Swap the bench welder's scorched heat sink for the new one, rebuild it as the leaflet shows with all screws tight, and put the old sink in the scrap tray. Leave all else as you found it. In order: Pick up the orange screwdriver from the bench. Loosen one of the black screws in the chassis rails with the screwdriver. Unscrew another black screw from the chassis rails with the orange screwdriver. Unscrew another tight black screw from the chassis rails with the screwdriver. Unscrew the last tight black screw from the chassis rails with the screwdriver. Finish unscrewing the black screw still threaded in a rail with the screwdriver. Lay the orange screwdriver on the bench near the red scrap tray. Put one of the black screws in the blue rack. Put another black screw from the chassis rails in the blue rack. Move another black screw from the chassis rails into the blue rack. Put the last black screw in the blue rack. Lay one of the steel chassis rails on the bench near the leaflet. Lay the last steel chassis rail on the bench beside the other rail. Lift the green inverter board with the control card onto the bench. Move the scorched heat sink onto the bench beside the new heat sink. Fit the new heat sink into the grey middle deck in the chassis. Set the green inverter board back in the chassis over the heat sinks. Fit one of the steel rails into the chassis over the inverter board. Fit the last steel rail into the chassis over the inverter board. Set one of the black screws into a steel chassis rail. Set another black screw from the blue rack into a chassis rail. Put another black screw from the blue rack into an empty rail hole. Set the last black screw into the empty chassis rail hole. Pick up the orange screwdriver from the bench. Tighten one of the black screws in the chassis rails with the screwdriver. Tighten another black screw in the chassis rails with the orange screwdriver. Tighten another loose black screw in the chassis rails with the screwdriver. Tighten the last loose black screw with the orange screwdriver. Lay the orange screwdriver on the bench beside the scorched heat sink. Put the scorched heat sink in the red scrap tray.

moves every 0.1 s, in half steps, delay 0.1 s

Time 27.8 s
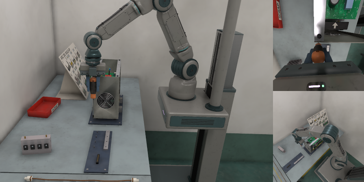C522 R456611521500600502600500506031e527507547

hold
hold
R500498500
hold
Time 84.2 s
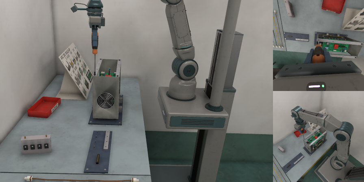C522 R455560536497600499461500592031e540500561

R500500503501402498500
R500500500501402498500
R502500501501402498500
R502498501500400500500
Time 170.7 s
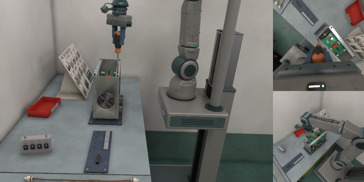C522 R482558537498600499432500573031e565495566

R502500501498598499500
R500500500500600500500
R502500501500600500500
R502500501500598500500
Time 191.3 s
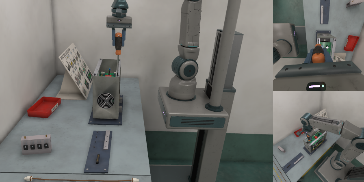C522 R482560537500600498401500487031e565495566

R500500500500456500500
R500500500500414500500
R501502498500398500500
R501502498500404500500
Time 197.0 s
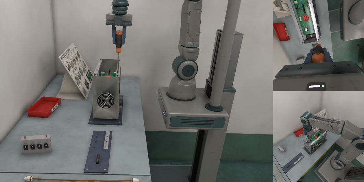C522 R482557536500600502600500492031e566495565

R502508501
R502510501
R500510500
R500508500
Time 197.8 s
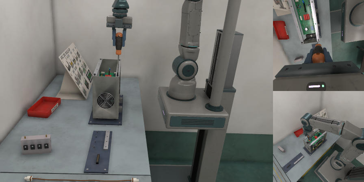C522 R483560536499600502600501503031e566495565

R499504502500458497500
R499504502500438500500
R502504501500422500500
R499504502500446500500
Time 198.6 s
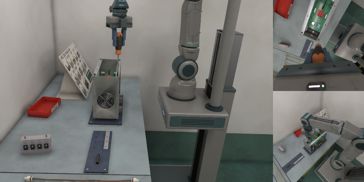C522 R483560536499600502584500554031e566495565

R500504500500456500500
R499504502501426498500
R500502500501444498500
hold
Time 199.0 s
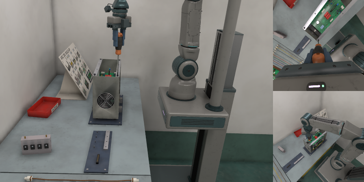C522 R483560536498600501558500581031e565495565

R500504500500496500500
hold
hold
R499502502500458500500
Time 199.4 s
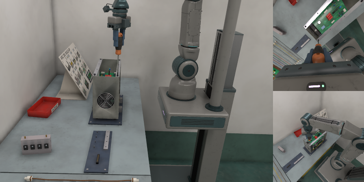C522 R483560536498600501558500581031e566495565

R499502502500422500500
R499502502500442500500
R499502502501478498500
hold
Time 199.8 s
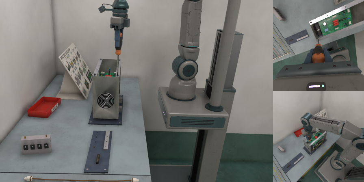C522 R483560537498600500523500597031e565495566

hold
hold
R500502500500458500500
R499502502500422500500
R500502500500442500500
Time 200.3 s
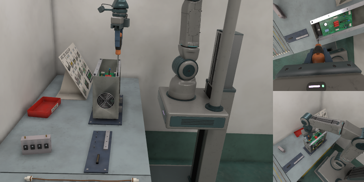C522 R483560537498600500502500600031e565495566

hold
R500502500500496500500
hold
hold
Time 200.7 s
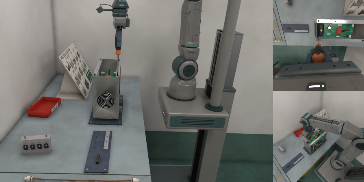C522 R483560537498600499485500599031e565495566

R500502500500458500500
R500502500500422500500
R500502500501442498500
R500502500501478498500
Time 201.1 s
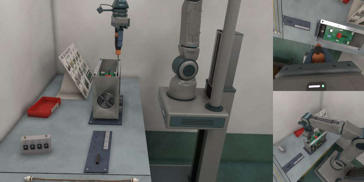C522 R483560537498600499451500587031e565495566

hold
R500502500500500500500
hold
R500502500500494500500
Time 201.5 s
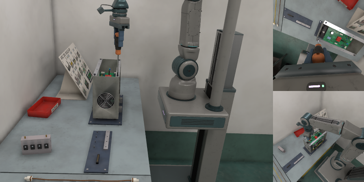C522 R483560537498600499449500586031e565495566

R500504500500458500500
R500504500500426500500
R498504499500444500500
R498504499501478498500
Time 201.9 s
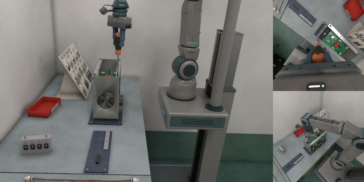C522 R483560537498600498422500562031e565495566

hold
hold
R500504500500458500500
R500504500500422500500
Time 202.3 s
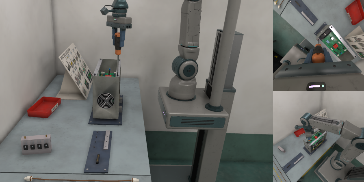C522 R482560537499600499410500543031e565495566

R500504500498442499500
hold
R500504500500496500500
hold
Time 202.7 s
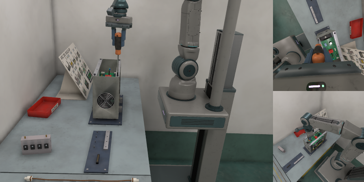C522 R482560537499600498404500527031e565495566

R500504500500492500500
R498504499500458500500
R498504499500426500500
R498504499500444500500
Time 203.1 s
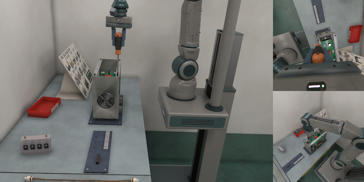C522 R482560537500600498400500498031e565495566

R498504499500478500500
hold
hold
R500504500500458500500
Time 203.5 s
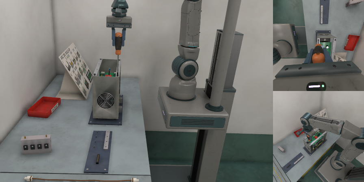C522 R482560537500600498401500488031e565495566

R500504500500422500500
R498504499500442500500
hold
hold
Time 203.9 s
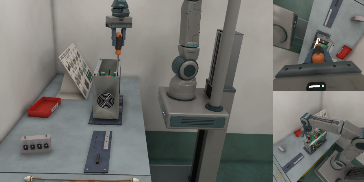C522 R482560537501600499412500453031e565495566

hold
R501502498498456499500
R503502500498420499500
R503502500500442500500
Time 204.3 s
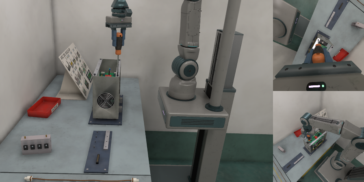C522 R482560537501600499434500425031e565495566

R502502501500480500500
R500502500
hold
R500502500500494500500
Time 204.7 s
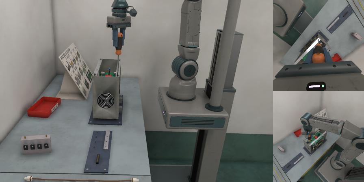C522 R482560537501600499436500423031e565495566

R500502500500458500500
R500502500500426500500
R500502500500444500500
hold
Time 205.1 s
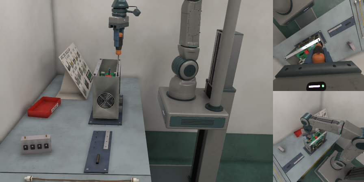C522 R482560537502600499469500405031e565495566

hold
R500502500501500498500
hold
hold
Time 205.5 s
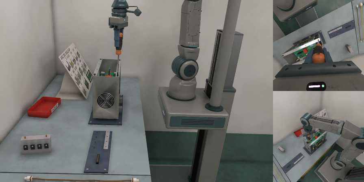C522 R482560537502600500470500404031e565495566

R502502501500462500500
R502504501500430500500
R500504500500448500500
hold
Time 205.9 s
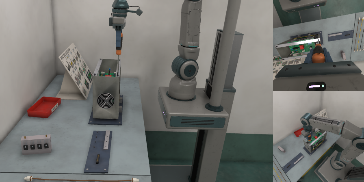C522 R482560537501600500503500400031e565495566

hold
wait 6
R500498500
R500492500
R500488500
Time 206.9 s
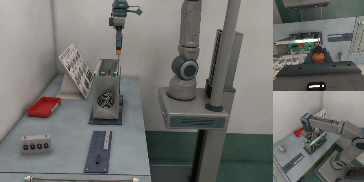C522 R482559537502600500504500400031e565495566

R502488501500506500500
R500492500500540500500
R500496500500578500500
R499498502500596500500
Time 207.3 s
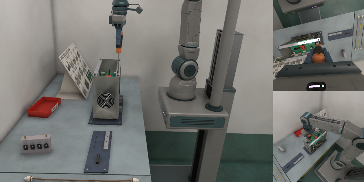C522 R482558537502600499465500406031e566495566

R499500502500598500500
R499500502500598500500
R500498500500598500500
R500498500500598500500
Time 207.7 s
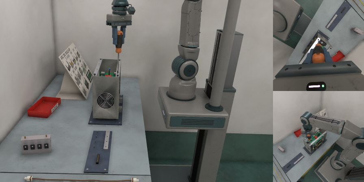C522 R482557537501600498411500454031e565495566

R500498500500598500500
R499500502498598499500
R499500502498598499500
R500500500500598500500
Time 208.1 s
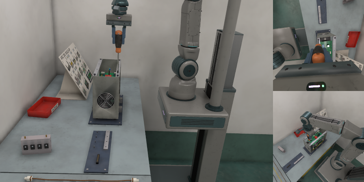C522 R482557537500600498401500517031e565495566

R500500500500598500500
R500500500500598500500
R499500502500598500500
R499500502500598500500
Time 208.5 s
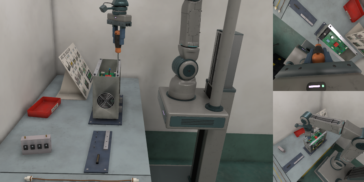C522 R482558537498600499439500579031e565495566

R500498500500600500500
R502498501500600500500
R502500501500598500500
R502500501500598500500
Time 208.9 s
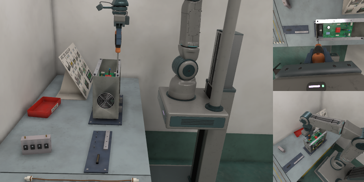C522 R483557537498600500509500600031e565495566

R501500498500598500500
R501500498500598500500
R500498500500598500500
R500498500500598500500
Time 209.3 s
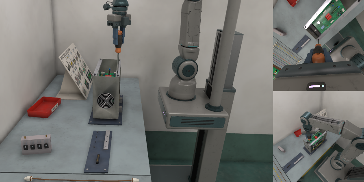C522 R483557537499600502574499567031e565495565

R502500501499598502500
R502500501499598502500
R502500501500592500500
R500500500500558500500
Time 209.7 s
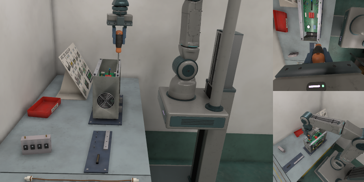C522 R483557537500600502600500502031e566495565

R498500499500520500500
hold
R500498500500500500500
hold
hold
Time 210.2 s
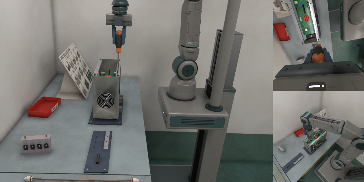C522 R482557537500600502600500492031e566495565

hold
R500500500
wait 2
R500504500
R501508498
R501508498
R501506498
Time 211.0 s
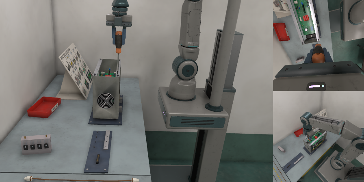C522 R482559536500600502600500492031e566495565

R500506500
R500506500
R500504500500486500500
R500502500500472500500
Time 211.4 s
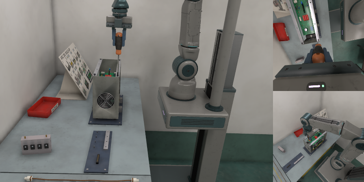C522 R482560536500600502600500494031e566495565

R500502500500464500500
R500502500500462500500
R500502500500458500500
R499502502498456499500
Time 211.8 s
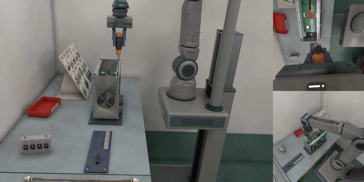C522 R483560536499600502597500525031e566495565

R499502502498468499500
hold
hold
R500502500500478500500
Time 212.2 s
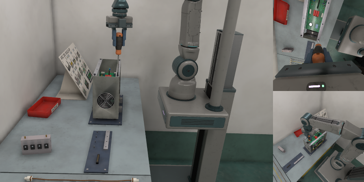C522 R483560536499600502592500538031e566495565

R500502500500456500500
R499502502500448500500
R499502502500450500500
R499502502500468500500
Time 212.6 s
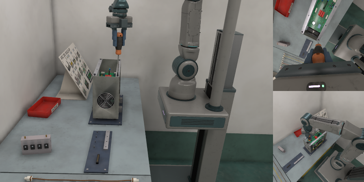C522 R483560536499600501576500564031e566495565

hold
hold
R500502500500478500500
R499502502500456500500
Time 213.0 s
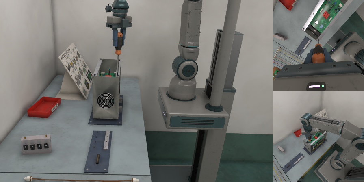C522 R483560536498600501565500576031e566495565

R499502502500448500500
R499502502500450500500
R500502500500468500500
hold
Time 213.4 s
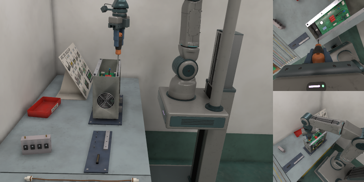C522 R483560537498600500539500592031e566495565

hold
R500502500500478500500
R500502500500456500500
R500502500500448500500
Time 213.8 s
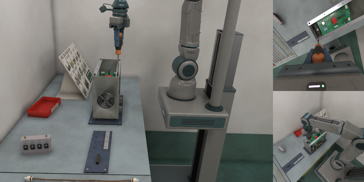C522 R483560537498600500526500597031e566495566

R500502500500450500500
R500502500500468500500
hold
hold
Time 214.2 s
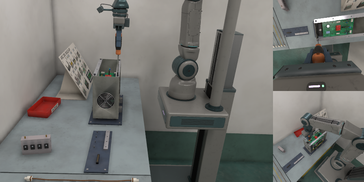C522 R483560537498600500498500600031e566495566

R497502500500478500500
R497502500500456500500
R497502500500448500500
R498502499500450500500
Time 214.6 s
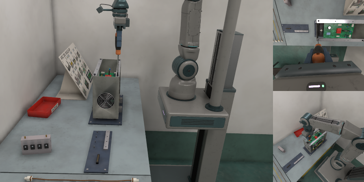C522 R483560537498600500477500597031e565495566

R498502499500468500500
hold
hold
R500502500500478500500
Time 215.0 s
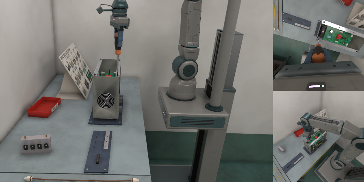C522 R483560537498600499459500591031e565495566

R500502500500454500500
R500502500500446500500
R500502500500450500500
R500502500500470500500
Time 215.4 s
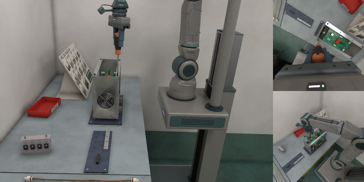C522 R483560537498600499433500574031e565495566

hold
hold
R498502499500478500500
R498502499500454500500
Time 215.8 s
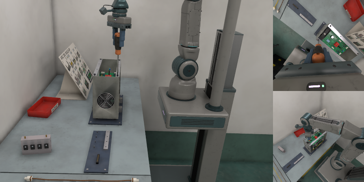C522 R483560537498600499425500566031e565495566

R498502499498446499500
R500502500498450499500
R500502500500470500500
hold
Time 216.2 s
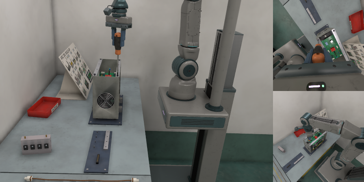C522 R482560537500600498406500535031e565495566

hold
R499502502500478500500
R499502502500456500500
R500502500500448500500
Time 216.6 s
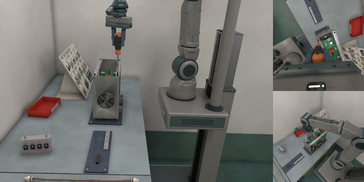C522 R482560537500600498403500523031e565495566

R500502500500450500500
R500502500500468500500
hold
hold
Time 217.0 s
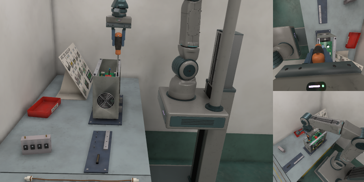C522 R482560537500600498400500494031e565495566

R500502500500478500500
R500502500500456500500
R500502500500448500500
R501502498500450500500
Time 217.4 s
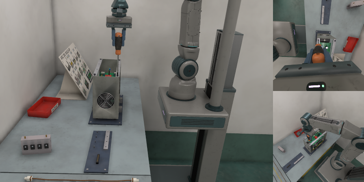C522 R482560537500600498404500473031e565495566

R500500500500468500500
hold
hold
R500502500500478500500
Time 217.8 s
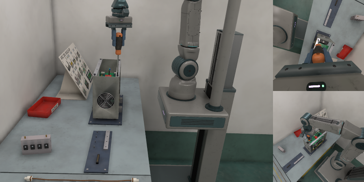C522 R482560537501600498411500455031e565495566

R501502498500456500500
R501502498500448500500
R503502500500450500500
R503502500498468499500
